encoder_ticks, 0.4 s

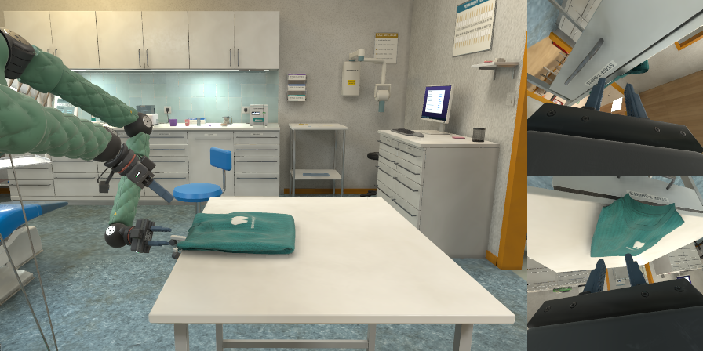R joints 75 44 -106 130 17 -64 81, 641 -45 962, 65 30 -70, -43 90 -1, 35. L joints 51 48 -124 105 -78 -80 77, 569 204 755, 92 -36 12, 10 53 85, 35. Torso joints 805. Base. Camera 900 -1068 1228, 0 98 -20, 100 0 0
2898,2547,844,3525,2243,1317,2971,35,2631,2592,636,3245,1165,1132,2928,35,805,0,0,2048

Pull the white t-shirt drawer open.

3009,2533,800,3496,2447,1392,2783,35,2622,2587,644,3228,1151,1158,2870,38,805,0,0,2048
